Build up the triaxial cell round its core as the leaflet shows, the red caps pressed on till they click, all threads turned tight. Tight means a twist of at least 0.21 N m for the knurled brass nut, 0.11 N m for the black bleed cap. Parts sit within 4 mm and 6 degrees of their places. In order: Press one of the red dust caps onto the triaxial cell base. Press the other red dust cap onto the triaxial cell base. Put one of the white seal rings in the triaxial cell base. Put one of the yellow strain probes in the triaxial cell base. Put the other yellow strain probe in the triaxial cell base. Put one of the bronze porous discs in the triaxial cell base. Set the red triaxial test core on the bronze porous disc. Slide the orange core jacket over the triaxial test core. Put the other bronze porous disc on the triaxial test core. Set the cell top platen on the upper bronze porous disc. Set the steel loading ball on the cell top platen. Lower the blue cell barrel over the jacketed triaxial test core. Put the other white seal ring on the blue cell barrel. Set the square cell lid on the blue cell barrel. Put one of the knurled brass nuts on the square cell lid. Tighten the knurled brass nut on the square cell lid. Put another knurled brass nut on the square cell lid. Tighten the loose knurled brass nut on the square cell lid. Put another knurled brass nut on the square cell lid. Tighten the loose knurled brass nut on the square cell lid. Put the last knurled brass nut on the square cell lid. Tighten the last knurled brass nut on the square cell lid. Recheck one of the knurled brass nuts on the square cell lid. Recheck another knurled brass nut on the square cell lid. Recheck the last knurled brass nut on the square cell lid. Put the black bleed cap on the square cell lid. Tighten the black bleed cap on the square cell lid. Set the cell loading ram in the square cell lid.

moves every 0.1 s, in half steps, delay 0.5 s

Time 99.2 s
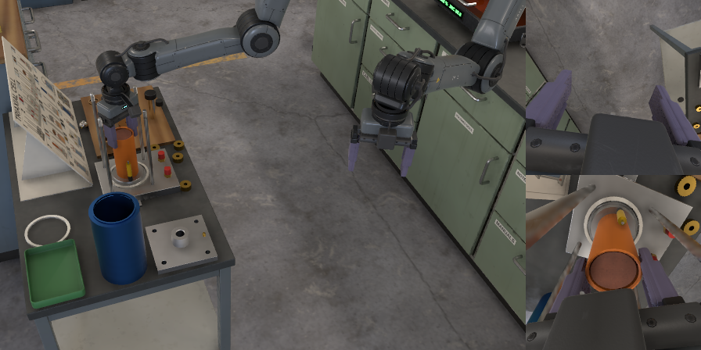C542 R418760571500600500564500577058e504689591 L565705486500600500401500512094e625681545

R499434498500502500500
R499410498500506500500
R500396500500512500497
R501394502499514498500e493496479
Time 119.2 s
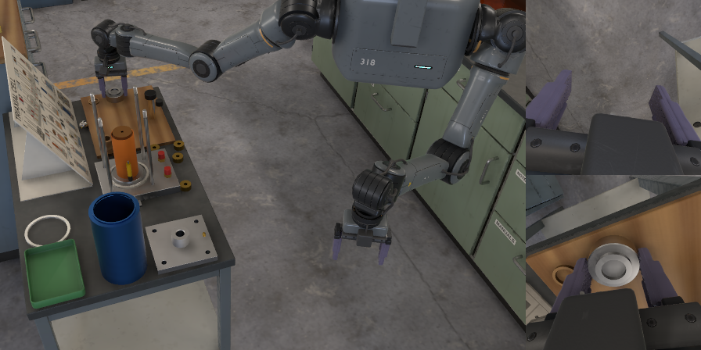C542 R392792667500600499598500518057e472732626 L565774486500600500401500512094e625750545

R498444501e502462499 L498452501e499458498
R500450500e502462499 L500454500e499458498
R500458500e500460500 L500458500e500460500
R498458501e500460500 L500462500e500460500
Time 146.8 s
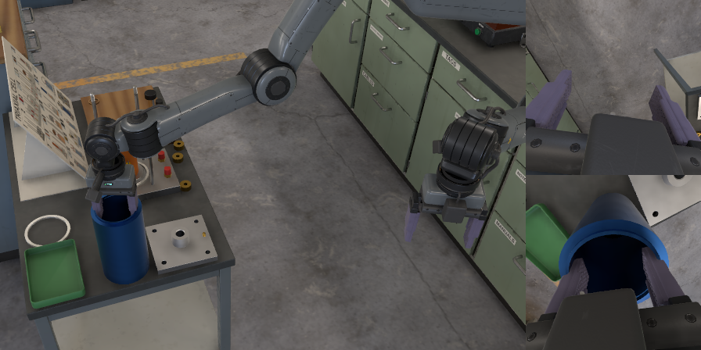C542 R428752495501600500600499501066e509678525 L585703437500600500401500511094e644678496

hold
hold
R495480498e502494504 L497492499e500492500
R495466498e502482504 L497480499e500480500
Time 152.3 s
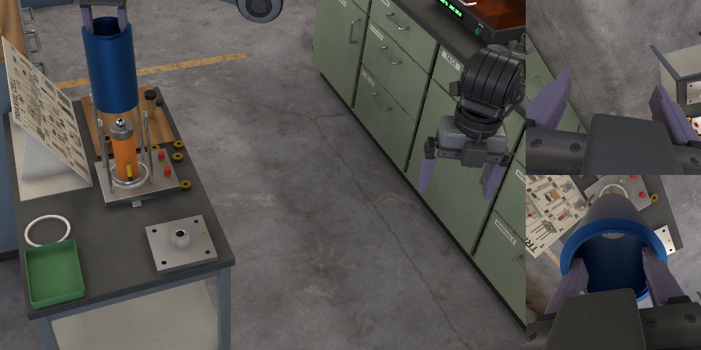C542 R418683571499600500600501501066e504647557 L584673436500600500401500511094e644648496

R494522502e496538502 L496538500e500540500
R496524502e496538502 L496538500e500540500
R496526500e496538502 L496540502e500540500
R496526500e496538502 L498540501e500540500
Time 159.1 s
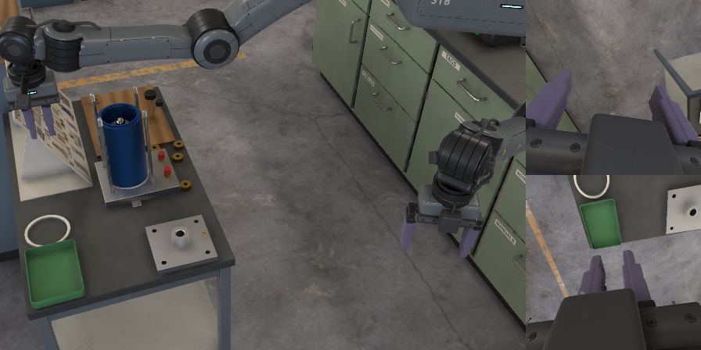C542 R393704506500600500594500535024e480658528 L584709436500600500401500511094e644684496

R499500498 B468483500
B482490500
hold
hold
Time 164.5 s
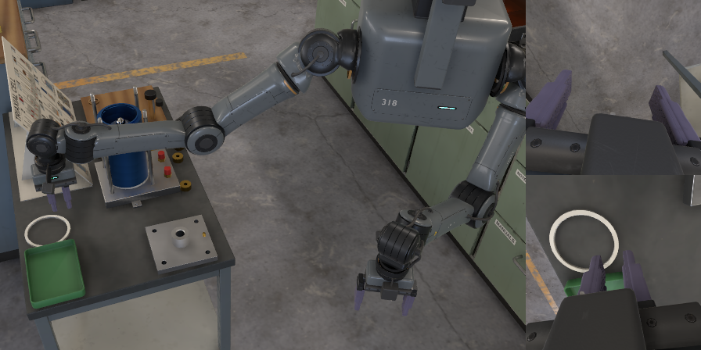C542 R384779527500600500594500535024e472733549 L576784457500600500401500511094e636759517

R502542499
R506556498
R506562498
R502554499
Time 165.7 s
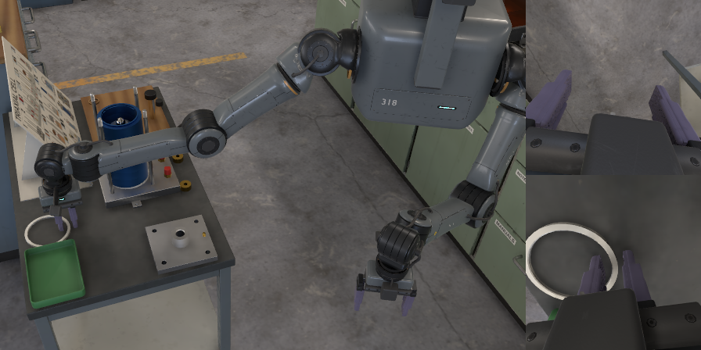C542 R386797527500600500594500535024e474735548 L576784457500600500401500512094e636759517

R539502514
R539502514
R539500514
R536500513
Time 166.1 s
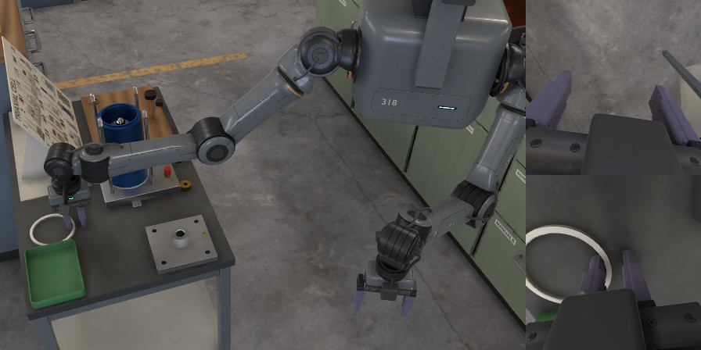C542 R392797529499600500594501535024e480744551 L576784457500600500401500511094e636759517

R529500512
R516492506
R502482499
R495482498
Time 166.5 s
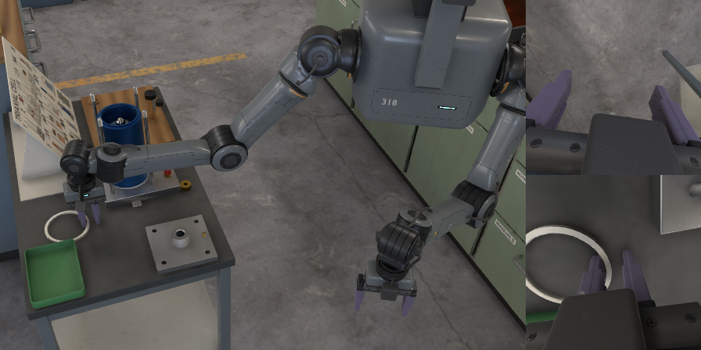C542 R401797532499600500594501535024e488752555 L576784457500600500401500511094e636759517

hold
hold
hold
hold
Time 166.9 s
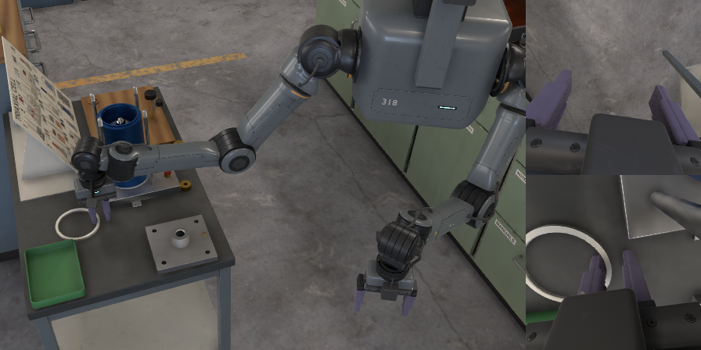C542 R405796534500600500594500535024e490755557 L576784457500600500401500511094e636759517

hold
R495476498
R485452496500500500540
R462444488
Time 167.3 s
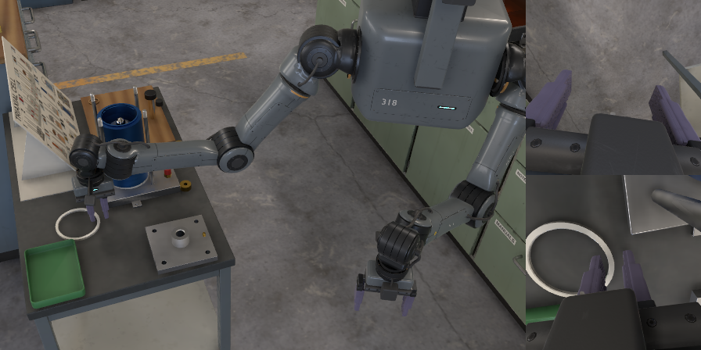C542 R404794534500600500594500535024e490754557 L576784457500600500401500512094e636759517

R446450480
R448462481
R461478486
R482492494
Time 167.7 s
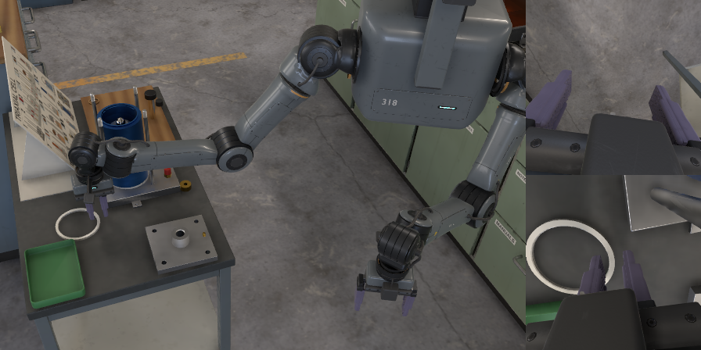C542 R403789533500600500594500535024e488753557 L576784457500600500401500511094e636759517

R497498499
hold
hold
hold
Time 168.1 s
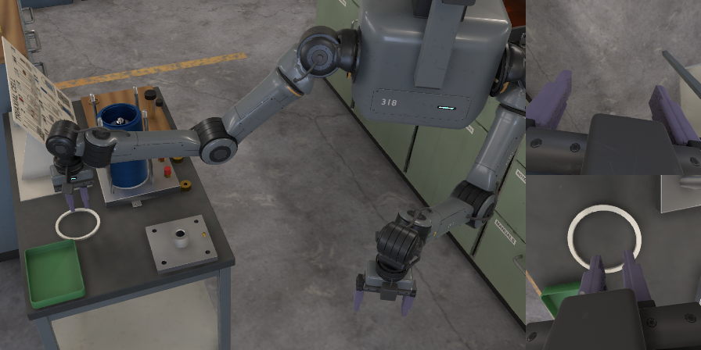C542 R393781530500600500594500535024e480744553 L575784457500600500401500512094e636759517

hold
hold
hold
hold
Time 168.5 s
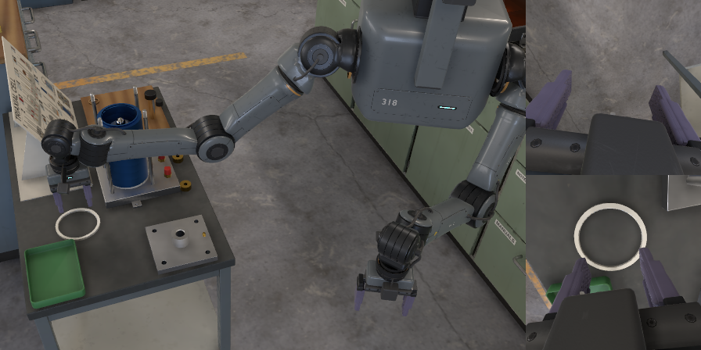C542 R392781529500600500594500535064e478742552 L576784457500600500401500511094e636759517

R497518499
R497536499
R499548498
R497550499500498500500
R497544499
R497534499500500500515
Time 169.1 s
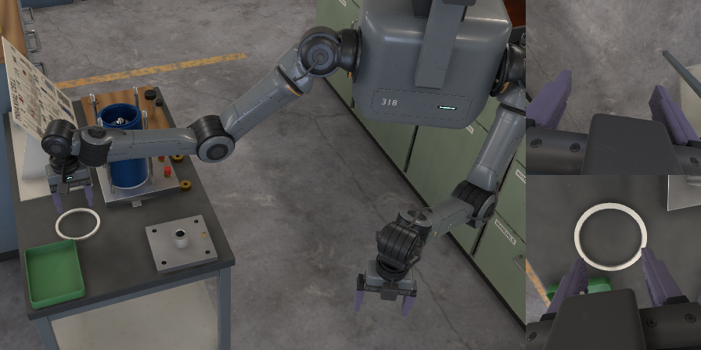C542 R392781529500600500594500535064e478742552 L576784457500600500401500511094e636759517

R497528499
R498522501
R500512500
hold
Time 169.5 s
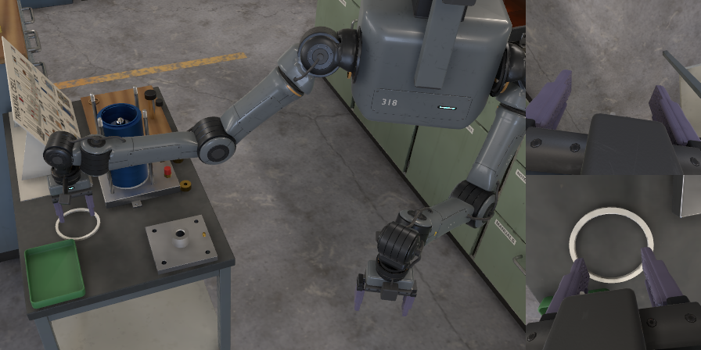C542 R391792529500600500593500536064e478742550 L576784457500600500401500511094e636759517

hold
R500500500
hold
hold
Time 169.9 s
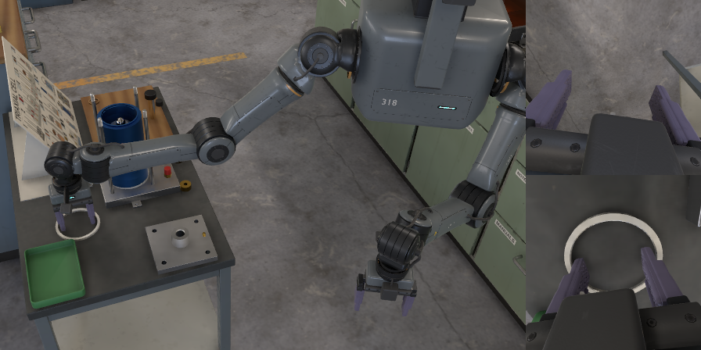C542 R391797529500600500594500535064e478742550 L576784457500600500401500512094e636759517

R500498500 L500498500
R500494500e502496504 L500492500e500492500
R500486500e502488504 L500484500e500484500
R500478500e500478500 L500478500e500476500
R500470500e500470500 L500472500e500470500
R500464500e500462500 L499464498e500462500
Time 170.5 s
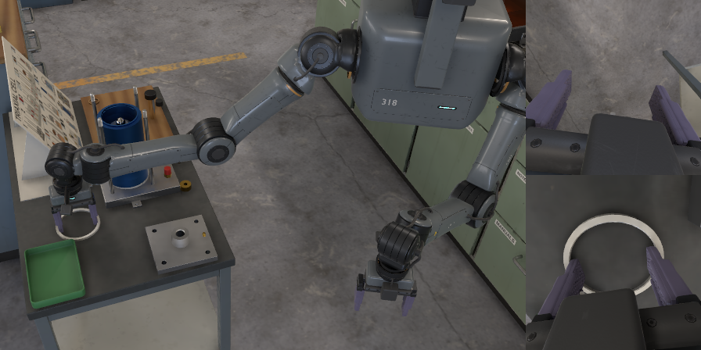C542 R391797529500600500594500535075e478742550 L576784457500600500401500511094e636759517

R500458500e500458500 L500458500e500458500
R500452500e500458500 L500452500e499456498
R500448500e500458500 L500448500e498456496
R500452500e500458500 L498452501e499458498
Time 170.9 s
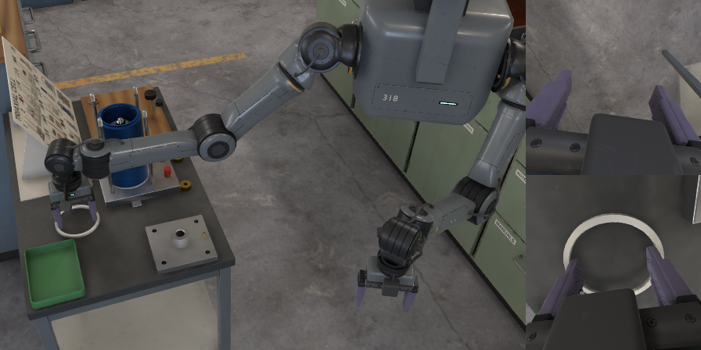C542 R391794529500600500594500535075e479739550 L576780457500600500401500511094e636756517

R500458500e500458500 L498458501e500460500
R500460500e500460500 L500462500e500460500
R500458500e500460500 L500460500e500460500
R500462500e500460500 L500462500e500460500
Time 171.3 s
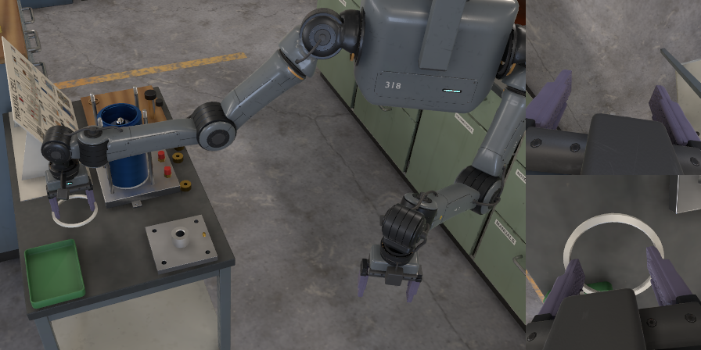C542 R391782529500600500594500535075e479728550 L576768457500600500401500512094e636745517

R500460500e500460500 L500460500e500460500
R500462500e500460500 L500462500e501460502
R500460500e500460500 L500458500e500460500
R500460500e500460500 L500460500e500460500
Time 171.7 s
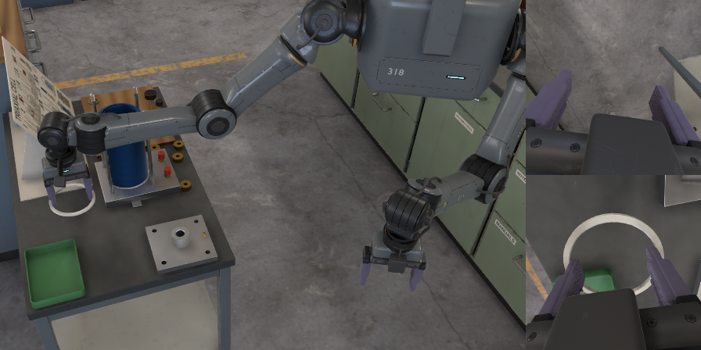C542 R391773529500600500594500535075e479719550 L576759457500600500401500511094e636736517

R500460500e500460500 L500462500e500460500
R500458500e500460500 L500460500e500460500
R500460500e500460500 L500460500e500460500
R500462500e500460500 L500460500e500460500
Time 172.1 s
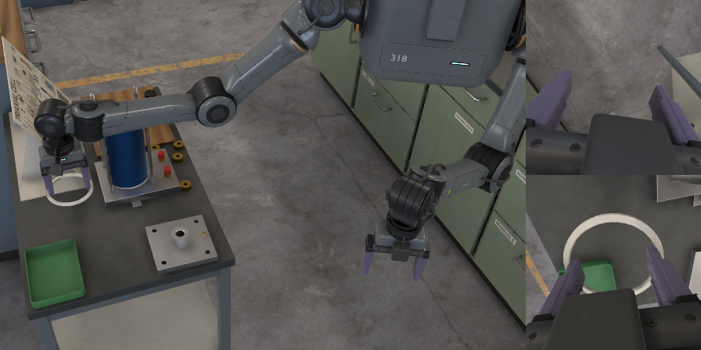C542 R391765529500600500594500535075e479713550 L576751457500600500401500512094e636729517

R500462500e500460500 L500462500e501460502
R500460500e500460500 L500460500e500460500
R500460500e500460500 L500460500e500460500
R500458500e500460500 L500458500e500460500
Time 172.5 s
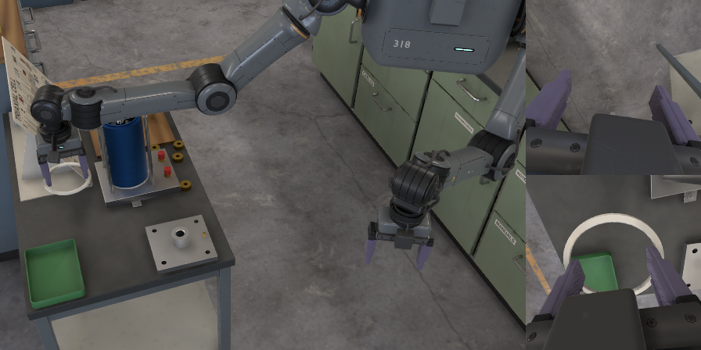C542 R391755529500600500594500535075e479701550 L576741457500600500401500512094e636718517

R498458501e500460500 L500458500e500460500
R500462500e500460500 L500462500e500460500
R500462500e500460500 L500462500e500460500
R500462500e500460500 L500462500e500460500
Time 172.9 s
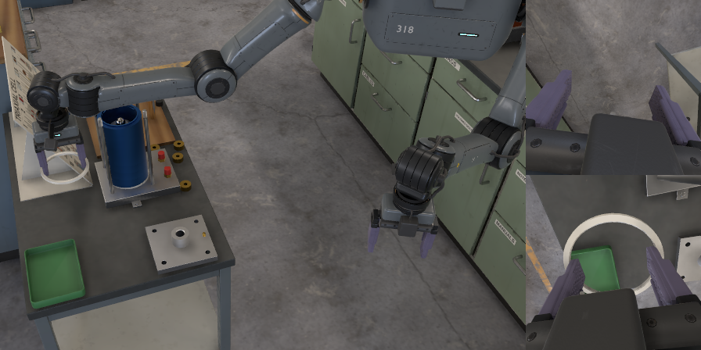C542 R391746529500600500594500535075e479692550 L576732457500600500401500512094e636709517

R500458500e500460500 L500460500e500460500
R500458500e500460500 L500458500e500460500
R500460500e500460500 L500460500e500460500
R500460500e500460500 L500460500e500460500
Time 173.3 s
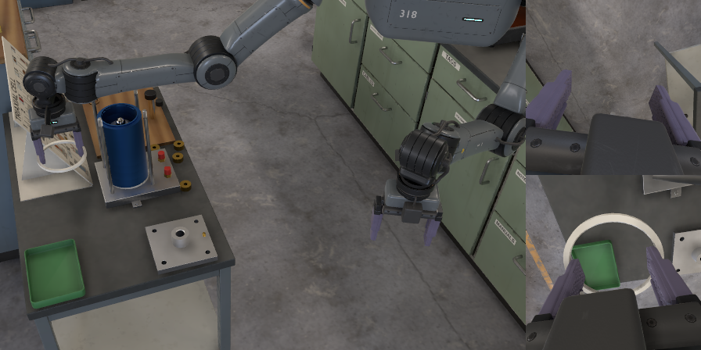C542 R391738529500600500594500535075e479686550 L576724457500600500401500511094e636702517

R500460500e500460500 L500460500e500460500
R500460500e500460500 L500460500e500460500
R500464500e500460500 L500464500e501460502
R500472500e499458498 L500472500e502462504
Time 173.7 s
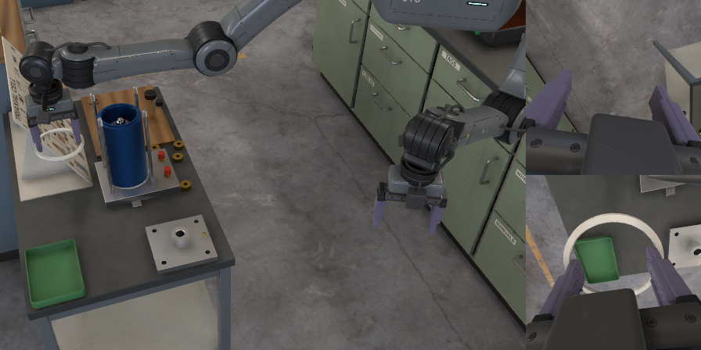C542 R391728529500600500594500535075e479675550 L576714457500600500401500511094e636691517

R500480500e499468498 L500480500e502472504
R500486500e500484500 L500488500e501484502
L500494500
hold
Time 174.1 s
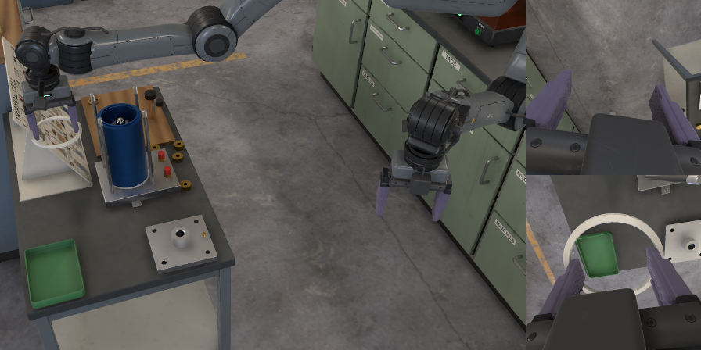C542 R391720529500600500594500535075e479668550 L576706457500600500401500511094e636684517

hold
hold
hold
R512502517
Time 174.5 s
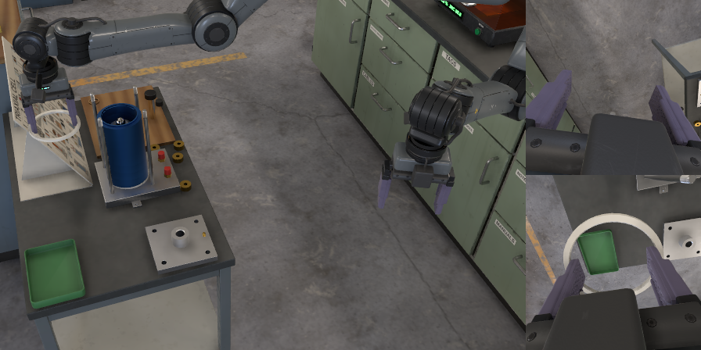C542 R391717529500600500594500535075e479661550 L576703457500600500401500511094e636678517

R525506537
R539514560
R547518574
R552520580
R552520580
R553518582
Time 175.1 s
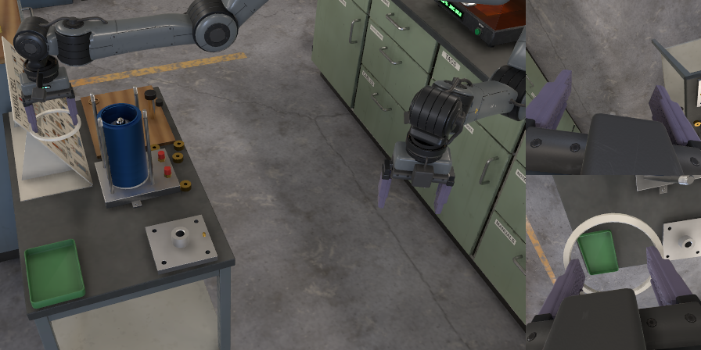C542 R393717531500600500594500535075e482665553 L575703457500600500401500512094e636678517

R552518580
R549518573
R540516563
R529510548
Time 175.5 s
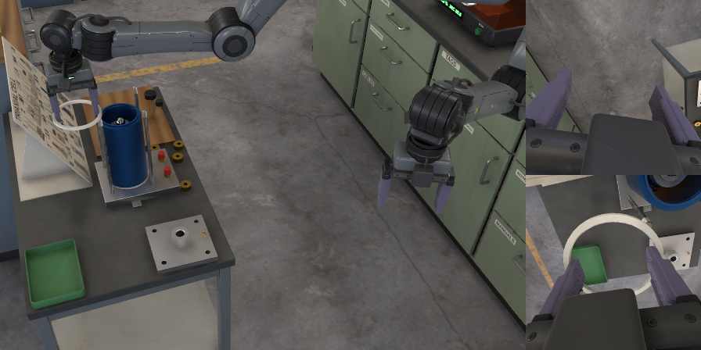C542 R402720545500600500594500535075e490674560 L576703457500600500401500511094e636678517

R520506533
R511504515
hold
hold
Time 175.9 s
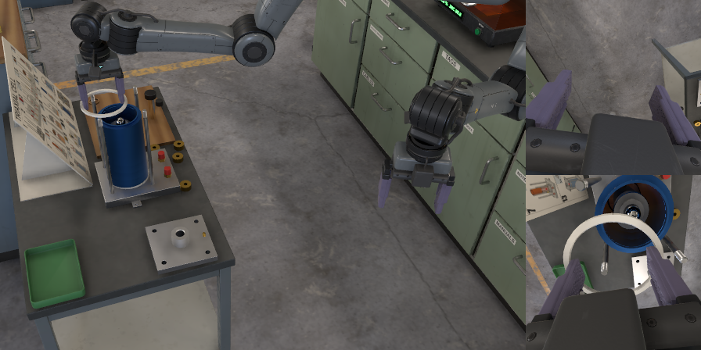C542 R414725565500600500594500535075e504682569 L576703457500600500401500511094e636678517

hold
hold
R500518500
R500536500
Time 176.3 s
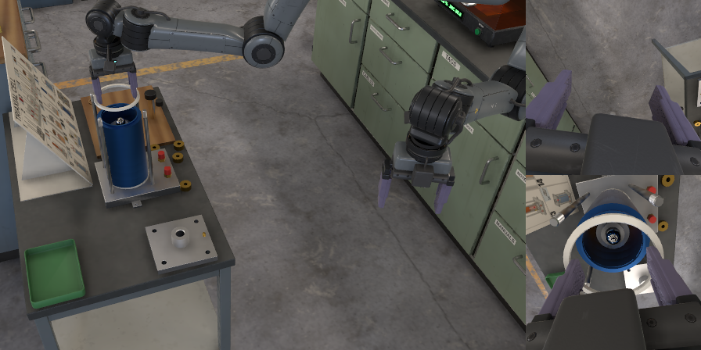C542 R418726571500600500594500535075e507684571 L576703457500600500401500512094e636678517

R500546500
R498544501
R500536500
R500526500
